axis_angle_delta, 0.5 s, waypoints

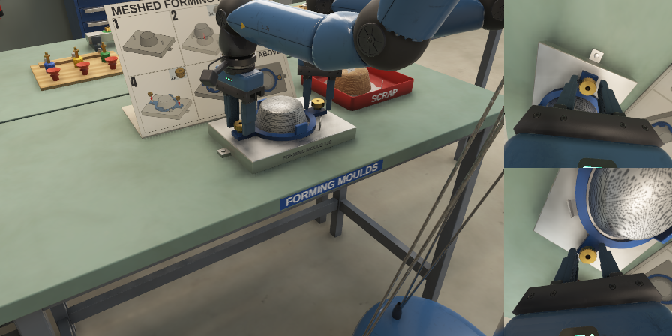R 421 -108 58, 0 0 -100, 95 32 0, 39. L 520 71 59, 0 0 -100, 96 -29 0, 39. Base. Camera 87 752 478, 43 -72 -55, -86 -50 -2

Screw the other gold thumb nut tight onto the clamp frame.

right position: 0.0 0.0 0.0; rotation: 0.00 0.00 1.00 60.0
left position: 0.0 0.0 -0.1; rotation: 0.00 0.00 1.00 59.7
base: 0.0 0.0 0.0
